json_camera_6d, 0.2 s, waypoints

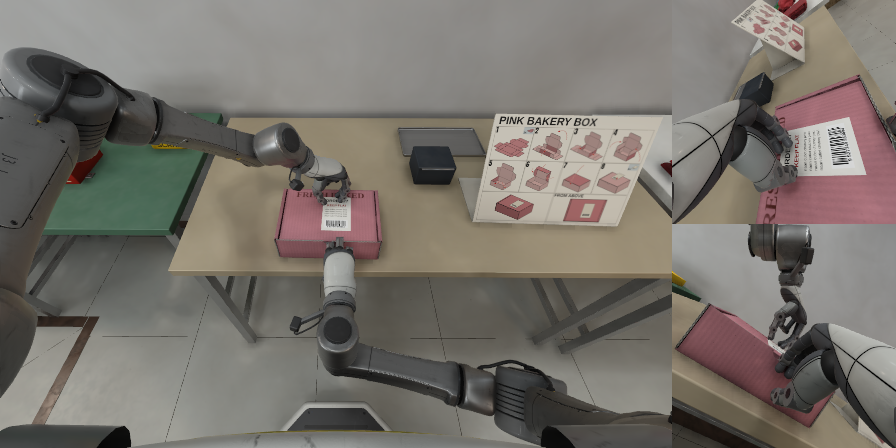R -1 85 720, 4 -9 100, 3 -100 -9, 23, tips 15 31 135, 25 70 135, 6 70 135, -11 44 72. L -12 -69 786, 1 59 80, -92 33 -23, 27, tips 15 -29 134, 25 -72 136, 6 -72 135, -11 -43 72. Base. Head 0 52. Camera 679, 0 -61 -79
{"right": {"position": [-0.001, 0.085, 0.720], "rotation": [-0.999, -0.036, 0.036, 0.033, -0.996, -0.087], "gripper": 0.023, "thumb": [0.015, 0.031, 0.135], "index": [0.025, 0.070, 0.135], "middle": [0.006, 0.070, 0.135], "ring": [-0.011, 0.044, 0.072]}, "left": {"position": [-0.012, -0.069, 0.786], "rotation": [0.399, 0.735, -0.549, -0.917, 0.329, -0.227], "gripper": 0.027, "thumb": [0.015, -0.029, 0.134], "index": [0.025, -0.072, 0.136], "middle": [0.006, -0.072, 0.135], "ring": [-0.011, -0.043, 0.072]}, "base": [0.000, 0.000, 0.000], "head": [0.000, 0.906]}

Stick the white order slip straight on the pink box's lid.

{"right": {"position": [-0.001, 0.084, 0.721], "rotation": [-0.999, -0.036, 0.036, 0.033, -0.996, -0.086], "gripper": 0.023, "thumb": [0.015, 0.030, 0.135], "index": [0.025, 0.070, 0.135], "middle": [0.006, 0.071, 0.135], "ring": [-0.011, 0.044, 0.072]}, "left": {"position": [-0.013, -0.045, 0.773], "rotation": [0.399, 0.734, -0.549, -0.917, 0.328, -0.227], "gripper": 0.028, "thumb": [0.015, -0.029, 0.134], "index": [0.026, -0.073, 0.136], "middle": [0.006, -0.072, 0.135], "ring": [-0.011, -0.043, 0.072]}, "base": [0.000, 0.000, 0.000], "head": [-0.001, 0.906]}
